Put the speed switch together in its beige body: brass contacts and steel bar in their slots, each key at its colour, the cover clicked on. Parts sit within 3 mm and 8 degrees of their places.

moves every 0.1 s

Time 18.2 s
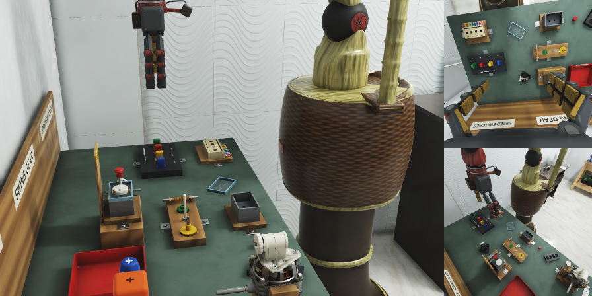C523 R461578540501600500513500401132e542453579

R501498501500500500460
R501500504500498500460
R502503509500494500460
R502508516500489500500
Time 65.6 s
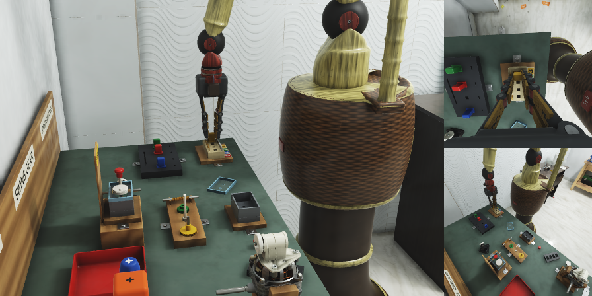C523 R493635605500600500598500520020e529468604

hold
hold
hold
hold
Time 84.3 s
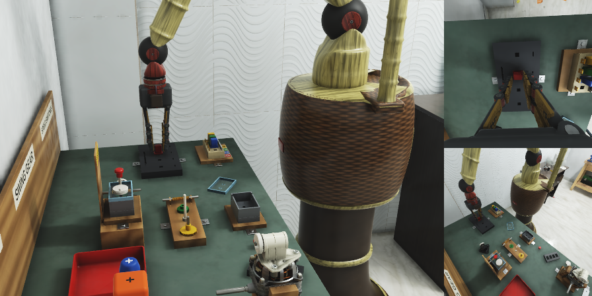C523 R453639589500600500598500520023e510481594

hold
hold
hold
hold
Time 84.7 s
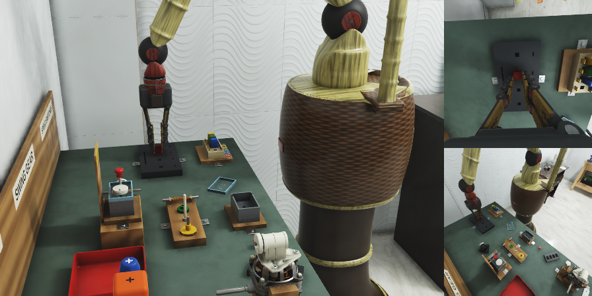C523 R453639589500600500598500520020e510481594

hold
hold
hold
R501490501
R502481501
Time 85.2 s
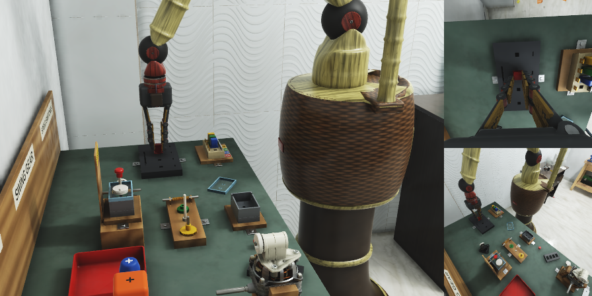C523 R453637589500600500598500520020e511481595

R508471501
R518469500
R534474499
R549485499
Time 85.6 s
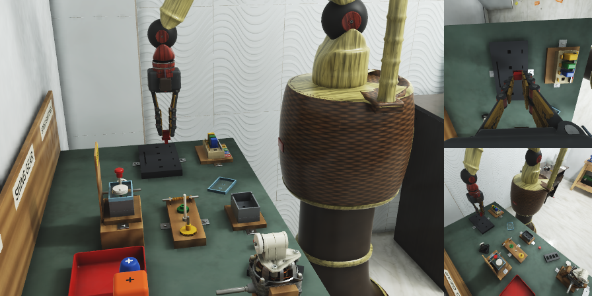C523 R462627589500600500598500520020e520471595

R558495499
R559498499
R558500499
R555501499
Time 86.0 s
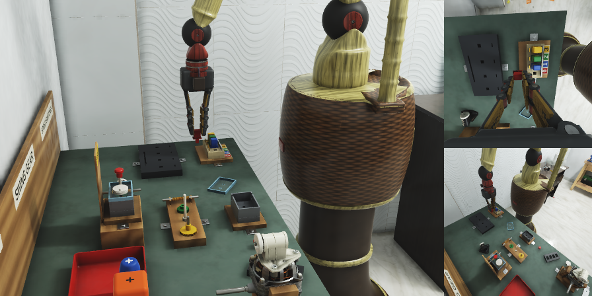C523 R486626588499600500598501520020e533464594

R544505500
R531509500
R516510501
R506508501
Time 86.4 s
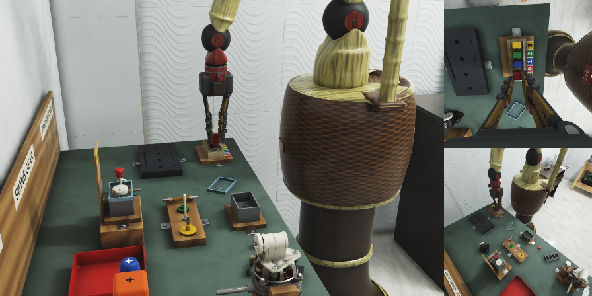C523 R497630587500600500598500520020e536463594

hold
hold
hold
hold
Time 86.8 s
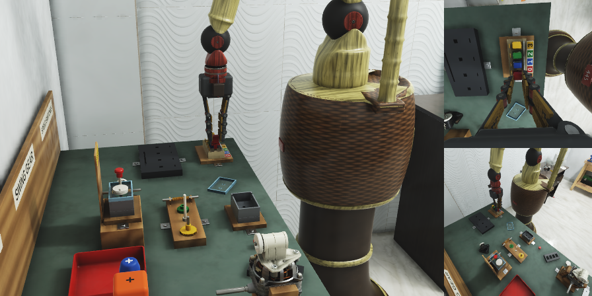C523 R497630587500600500598500520020e536464593

R501499501
R500500501
R500502501
R501504501
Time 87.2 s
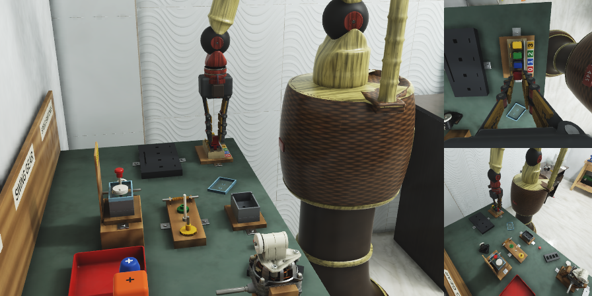C523 R496631587500600500598500520020e535464593

R501504501
R501503501
R501503501
R501503501
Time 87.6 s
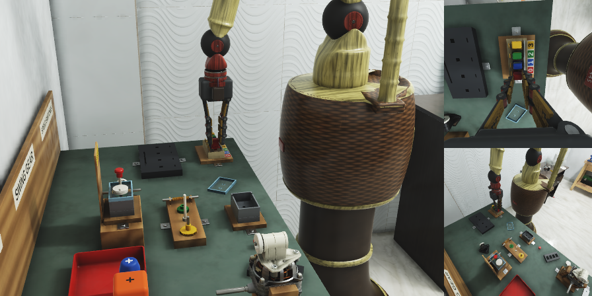C523 R497633587500600500598500520020e533466593

R501503501
R501503501
R501503501
R501502501
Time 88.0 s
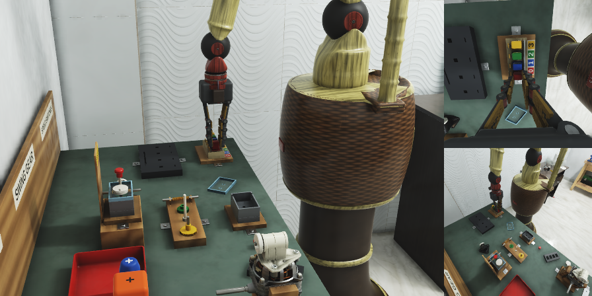C523 R497635587500600500598500520020e532467593

hold
hold
R500499501500500501510
hold
hold
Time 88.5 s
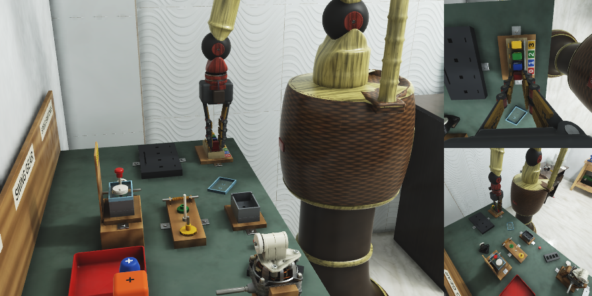C523 R496635587499600500598500520020e532467593

hold
R501499501
hold
hold
hold
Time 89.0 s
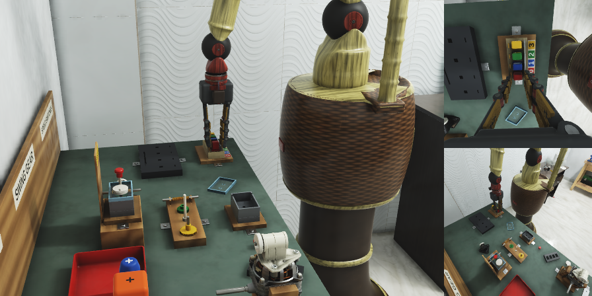C523 R496635587499600500598501520030e532467593

R501491501
R501483500499500500538
R501473498
R503467493500499499500
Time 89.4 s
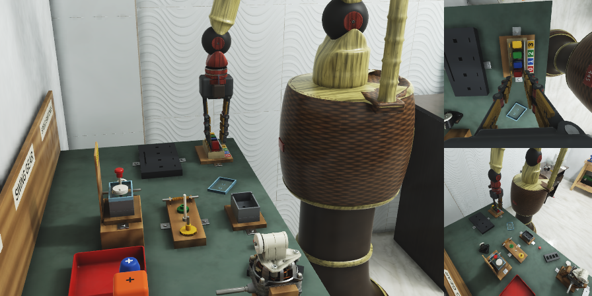C523 R497630587499600500598501520030e537463594

R506463480500496500500
R509465465500493500500
R512475453500490500500
R514486446500487499500
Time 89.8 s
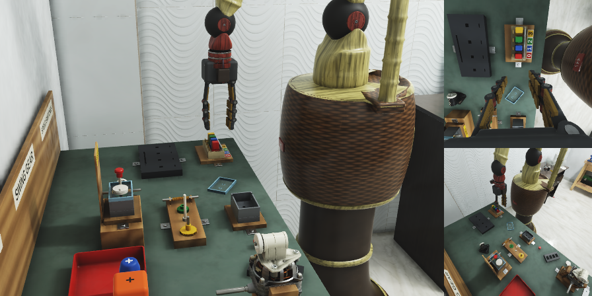C523 R499617575499600500596501528058e549456589

R514494443499486499500
R513497443499486499500
R515499444499487499500
R515499444499487499500
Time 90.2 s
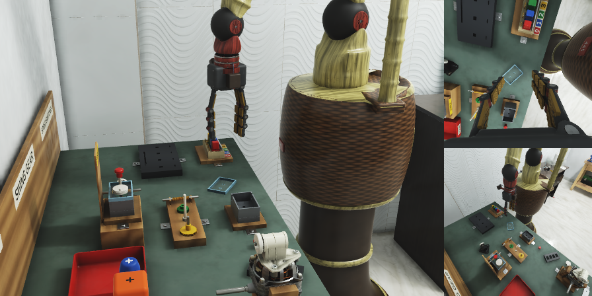C523 R504616552499600501589500546068e551456579

R516499443498487500500
R515499443498487500500
R515499443499487499500
R514499443499487499500
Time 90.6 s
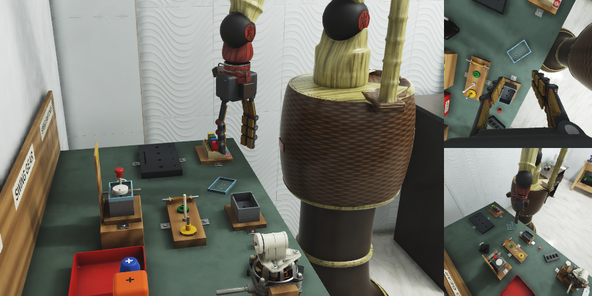C523 R510615529499600501579500561068e552458568

R514499443499488499500
R515499443498488500500
R515498443498487500500
R515499444499487500500
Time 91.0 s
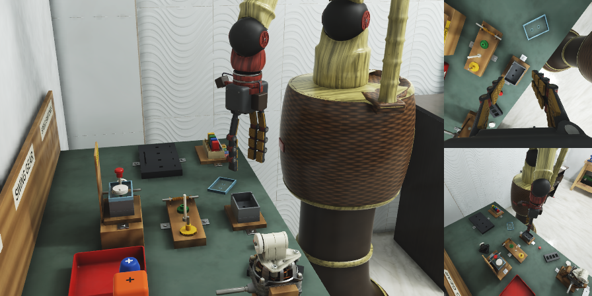C523 R515615506499600501568500574068e554462556

R514499444499487499500
R514499443499487499500
R514499443498487500500
R515500444499487500500
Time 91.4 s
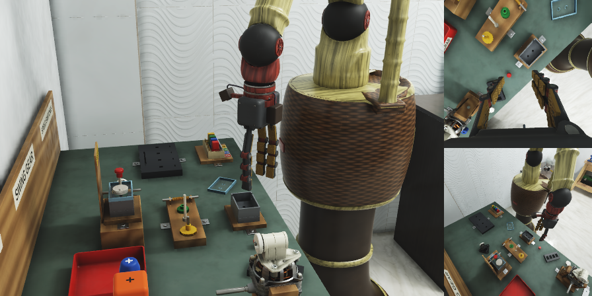C523 R520616482500600501553500585068e555467544

R515501444499487500500
R514504445499487500500
R513514448499487500500
R512526455499488499500
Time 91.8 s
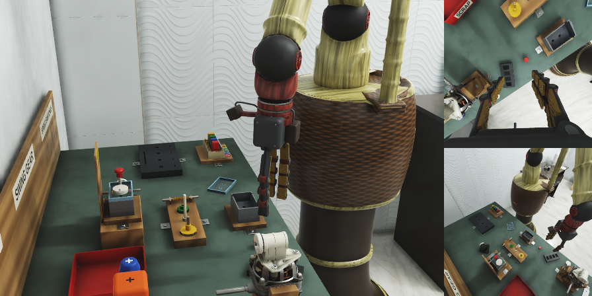C523 R526618460500600501537499593068e557476530

R509537467499492499500
R506542479
R503537490
R502526498
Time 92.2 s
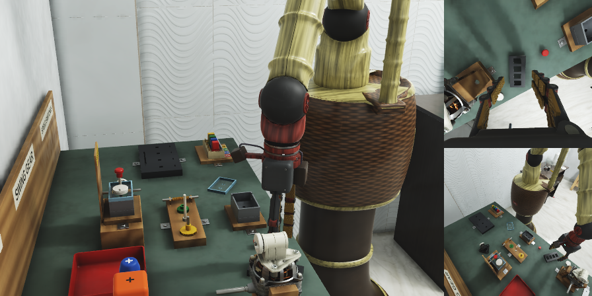C523 R528634449501600501530498595068e555490519

R501512501498500501500
hold
hold
hold
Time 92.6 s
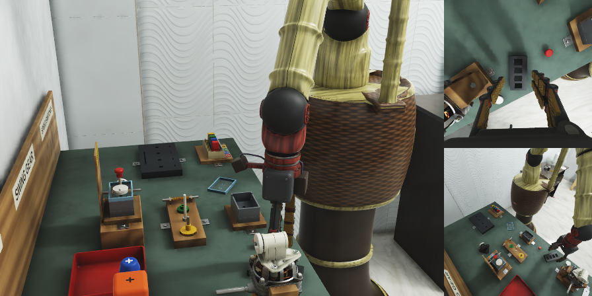C523 R528637449500600500530500595068e555492518

hold
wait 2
R501498501
hold
R501504501500501500496
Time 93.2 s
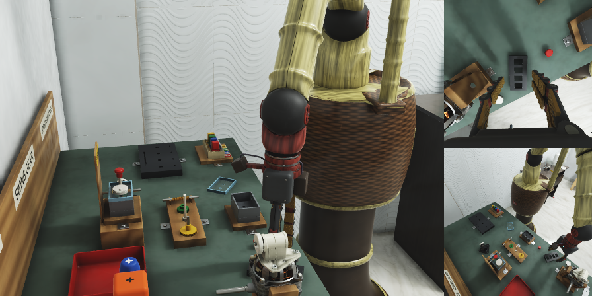C523 R528638449500600500530500595068e555492518

R500515501500503500500
R500523502500504500490
R500523501
R500516501
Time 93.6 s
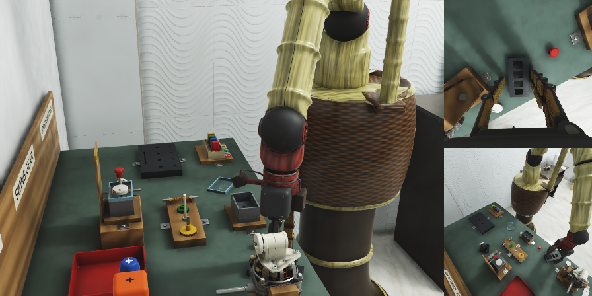C523 R528647449500600500534500594059e554497515

hold
R501500502
hold
R501498501500500500460
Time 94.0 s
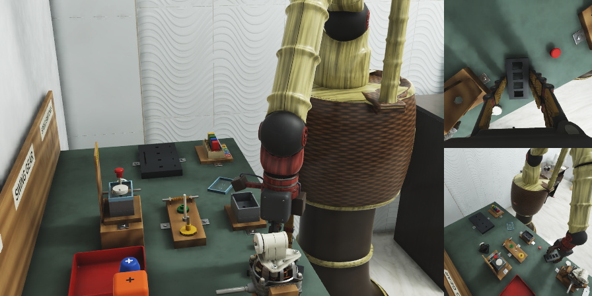C523 R528648449500600500534500594058e554499515

R501498501500500500460
R501498501500500500460
hold
hold
R501498501500500500460
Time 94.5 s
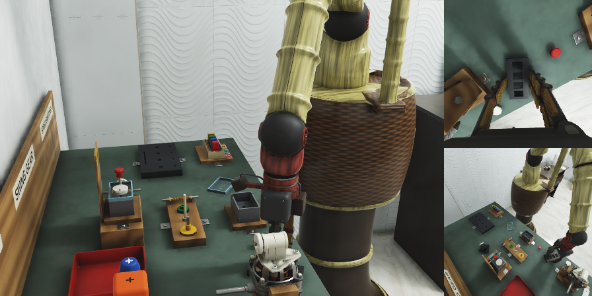C523 R528648449500600500534500594051e554499515

R501498501500500500460
R500498501500500500490
R500498501499500500490
R501498501499500500490
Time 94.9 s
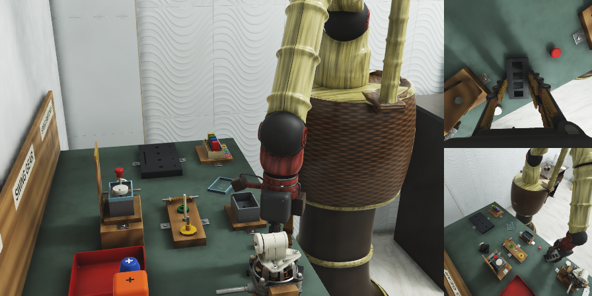C523 R528648449500600500534500594049e554499515

hold
hold
hold
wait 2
R500493501
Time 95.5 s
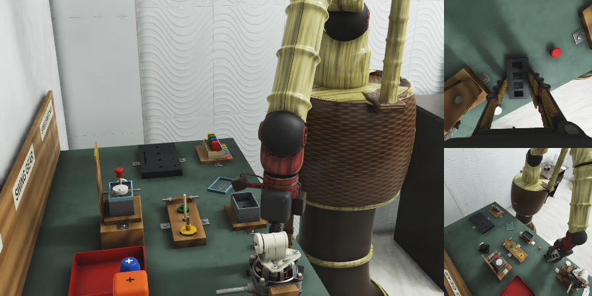C523 R528648449500600500534500594049e554499515

R500486501
R500475502
R501466504
R500454507
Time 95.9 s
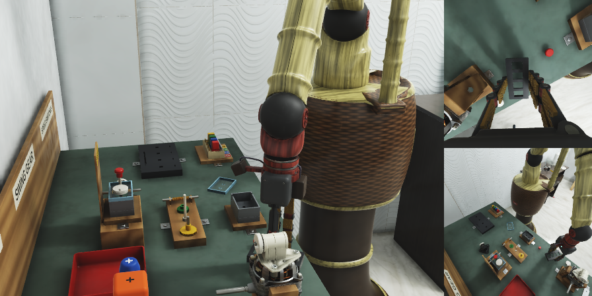C523 R528638450500600499534501594049e555493518

R498448513501500500500
R495447523501503500500
R492453534501507500500
R490465545501510500500
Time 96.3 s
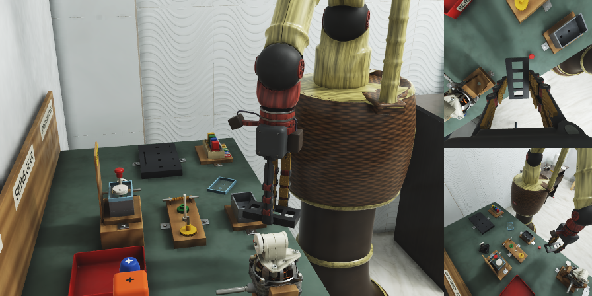C523 R525618460500600499540501592049e557477529

R489478553501512500500
R488490558501512499500
R487496559501512500500
R487499559501512500500
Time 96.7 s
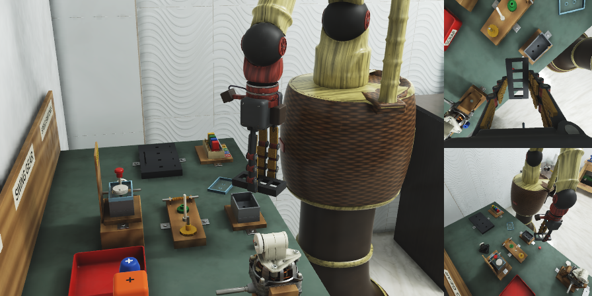C523 R520615483500600499555501584049e556467543

R487500559501511500500
R487499559501511500500
R487499559501511500500
R487498559501512501500
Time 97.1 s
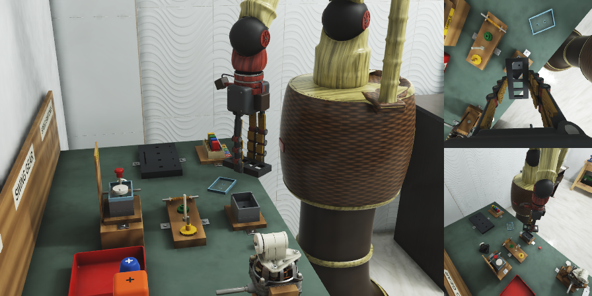C523 R515615506501600499567500574049e554462556

R487499559501512501500
R487499559501512500500
R487499559501511500500
R487499559501511500500
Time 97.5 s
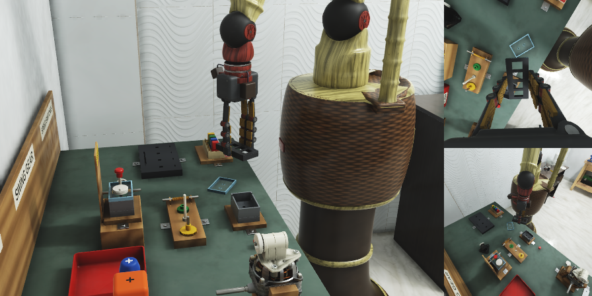C523 R510615530501600499578500562049e553458568

R487498559501511501500
R487499559501512501500
R487499559501512501500
R487499559501512500500
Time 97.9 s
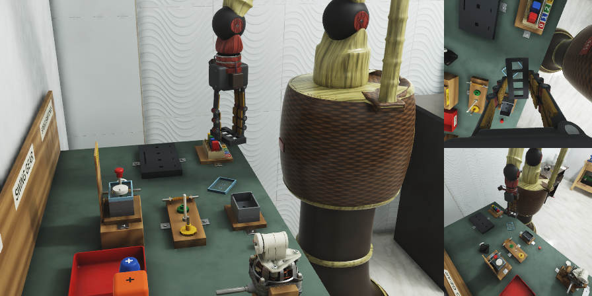C523 R504615553500600498587501549049e552456580

R487499560502511500500
R486499560502511500500
R486499559502512501500
R487502559501513501500
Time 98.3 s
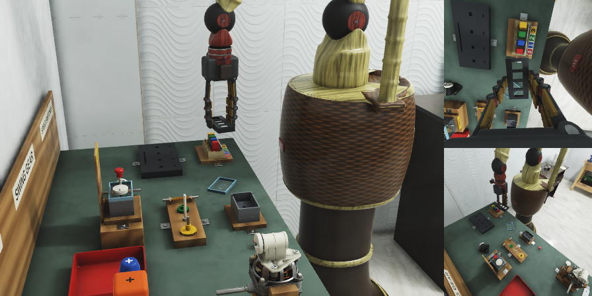C523 R499615577500600499594500534049e550455590

R487508558501513501500
R488519552501511500500
R490529544502508500500
R494534528
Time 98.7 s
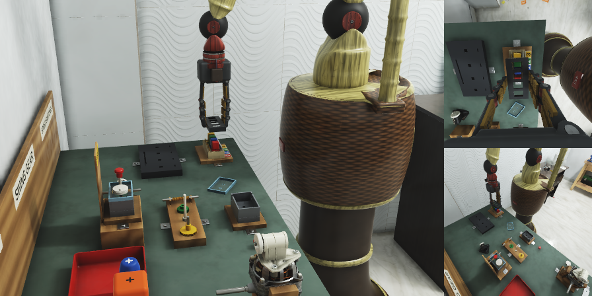C523 R495624596501600499598500520049e542459599

R497531514
R500524504
R500517501
hold
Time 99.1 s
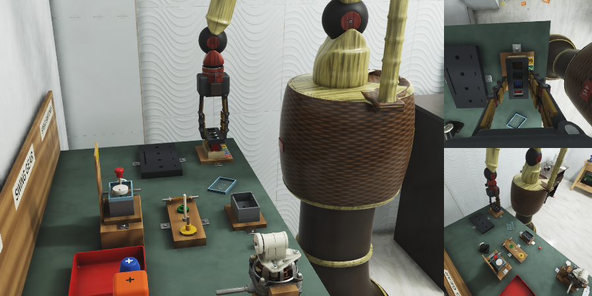C523 R495633598500600500598500520049e533466600

R500502501
hold
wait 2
R501500500
R501502500
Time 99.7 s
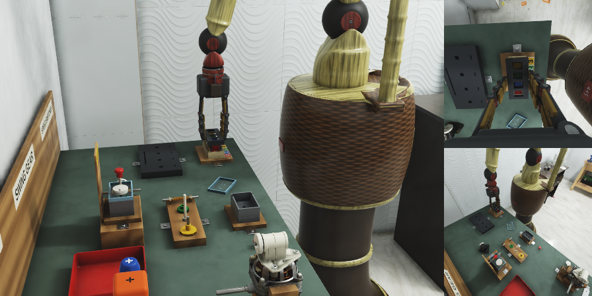C523 R494634598500600500598500520049e532467600

R501503500
R501504501
R501504501
R501504501
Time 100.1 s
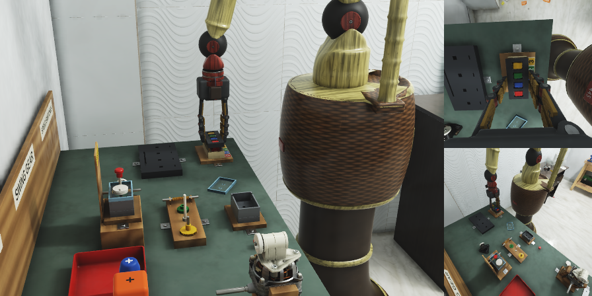C523 R494636598500600500598500520049e531468600

R501503500
R501503500
R501503501
R500503501
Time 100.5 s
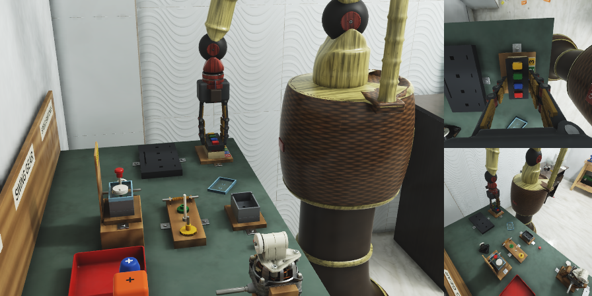C523 R494638598500600500598500520049e529470599

R500502501
hold
hold
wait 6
R501501501
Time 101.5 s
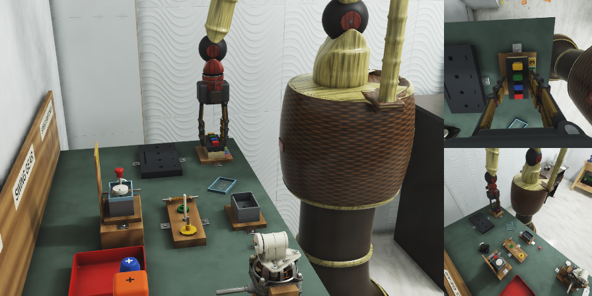C523 R494639598500600500598500520049e529470599

R501502501
R501504501
R501506501
R501507501
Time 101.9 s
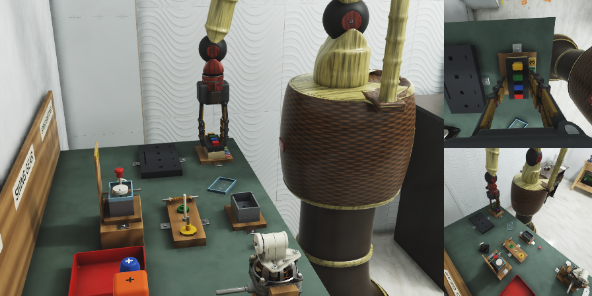C523 R494639598500600500598500520049e528470600

R501508501
R500508501
hold
hold
R501504501
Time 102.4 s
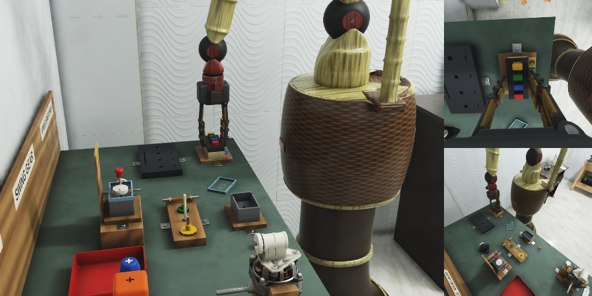C523 R494639598500600500598500520049e528471599

R501500501
R501498501
R501497501
hold
